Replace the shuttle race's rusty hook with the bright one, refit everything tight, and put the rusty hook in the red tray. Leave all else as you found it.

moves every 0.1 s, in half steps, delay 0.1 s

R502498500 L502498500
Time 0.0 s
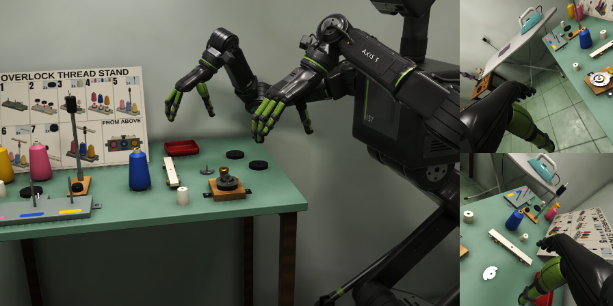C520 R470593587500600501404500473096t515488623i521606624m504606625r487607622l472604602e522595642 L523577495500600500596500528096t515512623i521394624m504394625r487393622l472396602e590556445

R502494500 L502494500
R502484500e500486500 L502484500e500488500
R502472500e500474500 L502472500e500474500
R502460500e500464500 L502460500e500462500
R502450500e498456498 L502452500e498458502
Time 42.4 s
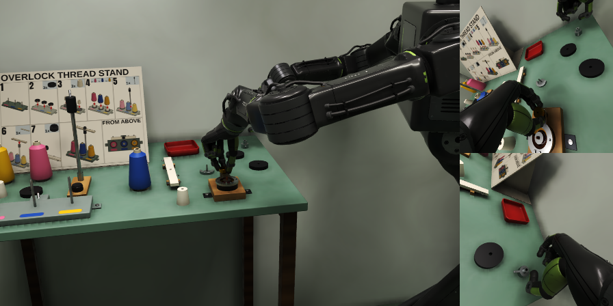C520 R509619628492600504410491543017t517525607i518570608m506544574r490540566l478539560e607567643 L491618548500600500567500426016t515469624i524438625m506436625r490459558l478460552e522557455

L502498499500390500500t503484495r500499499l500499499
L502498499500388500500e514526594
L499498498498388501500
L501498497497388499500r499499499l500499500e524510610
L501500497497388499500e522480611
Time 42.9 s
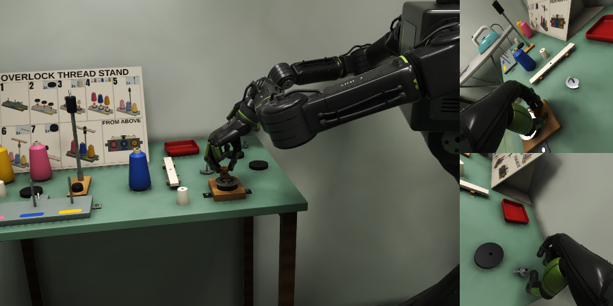C520 R509619628492600504410491543017t517525607i518570608m506544574r490540566l478539560e607567643 L491618549500600501599500515016t516469624i524438625m506437625r490458556l478459551e525565475

L501500497497390499500e521454609
L501498496498402501500e528460598
L501498496500414500500
L501498496500430500500
L501498496500462500500
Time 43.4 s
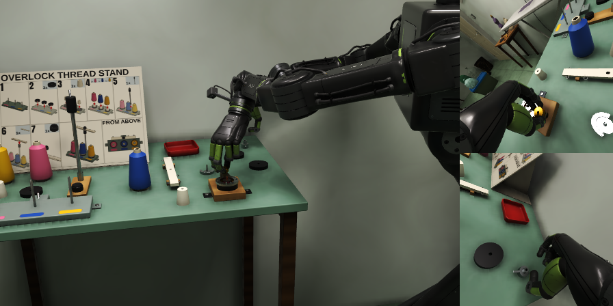C520 R509619628492600504410491543017t517525607i518570608m506544574r490540566l478539560e607567643 L491618549500600500546500589016t516469624i524439625m506437625r490458556l478458551e532558501

L501498496500488500500
hold
hold
Lt501488496i498506498m500505498
L503498497500504500500t500497500i500501500m500501500
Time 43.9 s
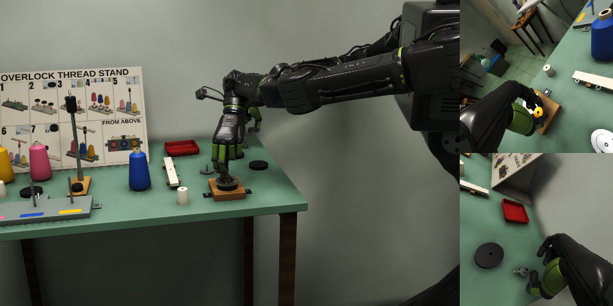C520 R509619628492600504410491543017t517525607i518570608m506544574r490540566l478539560e607567643 L491618548500600500529500596016t516469624i524439625m506437625r490458556l478458551e535557507

L503498497500532500500t500501500i500498500m500498500
L503498497500562500500t500503500i500496500m500496500e465504438
L503498497502580499500t500503500i500497500
L503498497502594499500
L506498498500606500500t500501500m500500499e461486408
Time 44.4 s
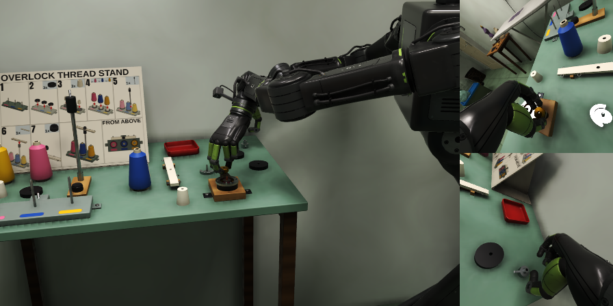C520 R509619628492600504410491543017t517525607i518570608m506544574r490540566l478539560e607567643 L491618548500600500570500571024t516473625i524435625m506433625r490458556l478458551e529558496

L506498498500610500500i500499500m500501500r500500503l501502502
L503498497502610499500t499501500m500500501r500501504l500501503e473474404
L503498497502610499500m500499501r500502507l501502505
L501496497502610499500t499500500i499499500l500501503e487472410
L501498497502610499500r500500503
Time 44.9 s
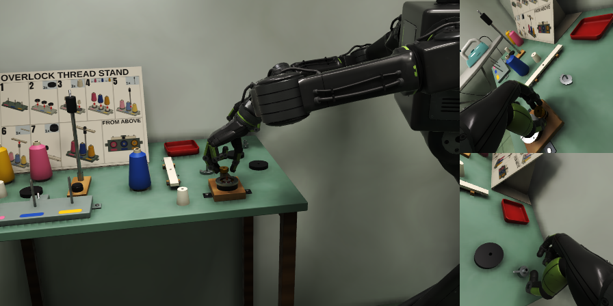C520 R509619628492600504410491543017t517525607i518570608m506544574r490540566l478539560e607567643 L492618548500600499597500477026t515474625i524433625m506433626r490459562l478460555e520553470

L502498499502604499500r500500502l500500502e495464445
L502496499502584499500r500500502
L499496498501566497500e496466489
L499496498501560497500l501500501
L500496500502558499500
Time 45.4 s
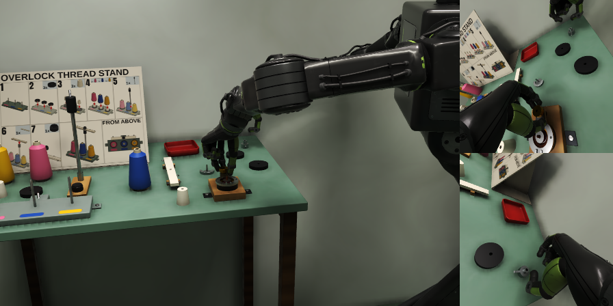C520 R509619628492600504410491543017t517525607i518570608m506544574r490540566l478539560e607567643 L491618548500600499551499414026t515474625i523432625m506432626r490460565l478460558e519544457

L499496498502558499500m500501499l501500501
L502496499502558499500
L502494499503558501500t500498500i500501500m500501500r500500501l500501501e509560510
L502496499503566501500t500494500i500505500m500504501e513574527
L501498496503580501500m500504500e514568554
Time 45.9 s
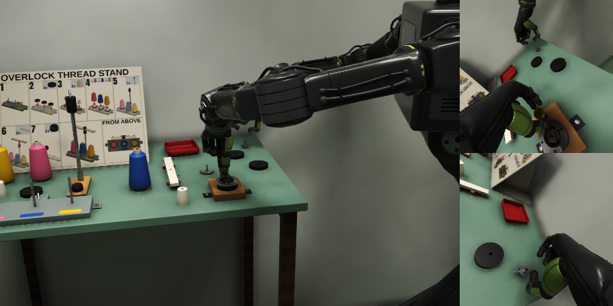C520 R509619628492600504410491543017t517525607i518570608m506544574r490540566l478539560e607567643 L491618548500600500500500400024t515473625i523433625m506433625r490460566l479461559e520550458

L501498497503580501500t500495500i500505500m500505500
L503498497502548499500t499497499i500501499m500502499
L504498499500508500500t500491497i500503499m500504498r500500499l501500499
L503498497498464501500t501484495i499505498m500506497r500500497l501500497
L503498497498432501500t500486496m500505498
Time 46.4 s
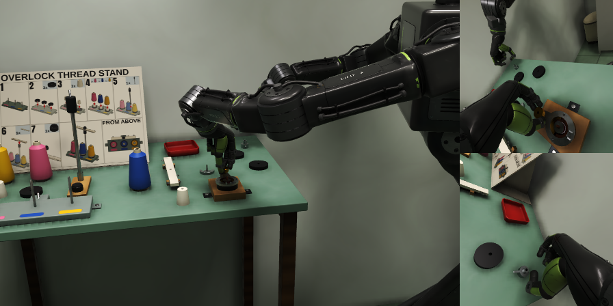C520 R509619628492600504410491543017t517525607i518570608m506544574r490540566l478539560e607567643 L491618548500600500463500407018t516470625i524438625m506437625r490460566l479461559e522559468

L504498499498422501500i499504499r500500497l501499497
L502498499498426501500t502486496i499505499m500507498r500500497l501499497
L502498499501430502500t503484495i499506498m500508497e494470475
L501498497500432500500t503482495i499507498m500509497r500500497l500500498
L503500497500432500500l500500498
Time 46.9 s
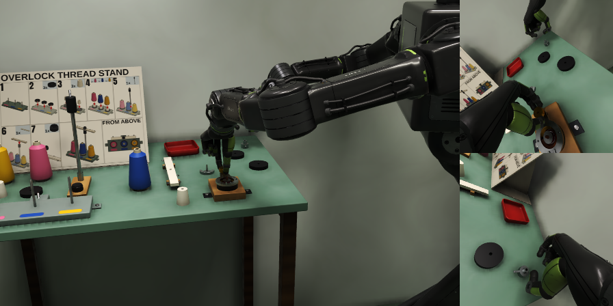C520 R509619628492600504410491543017t517525607i518570608m506544574r490540566l478539560e607567643 L491618548499600500528500404017t515469624i524438625m506436625r490460561l479460554e521554455

L503500497500430500500r500499497
L501500497500426500500t503483494l500499498
L502500499500412500500
L501500497500398500500r500499498l500499499
L501498497500390500500e507526578
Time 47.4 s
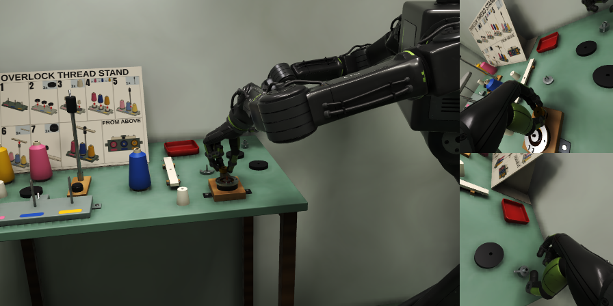C520 R509619628492600504410491543017t517525607i518570608m506544574r490540566l478539560e607567643 L491618548500600500584500446017t515468624i524437625m507435625r490459557l478459551e521557458

L500498500498388501500
L500498500498388501500t502484495r500498499l500499500
L501498497499388498500e523510608
L501500497499388498500e524488610
L501500496497390499500e527474609
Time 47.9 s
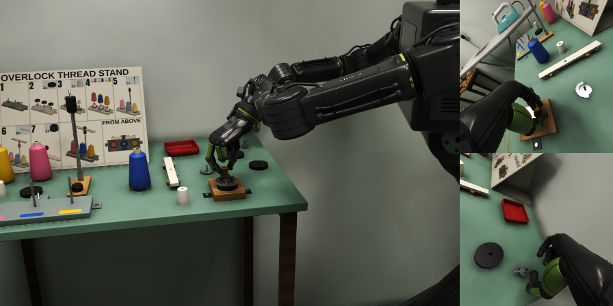C520 R509619628492600504410491543017t517525607i518570608m506544574r490540566l478539560e607567643 L491618549500600501589500545017t516469624i524437625m507436625r490457556l478458551e525563481

L501498496497402499500e532474599
L501498496500414500500
L501498496500430500500e538480578
L501500496500460500500
hold
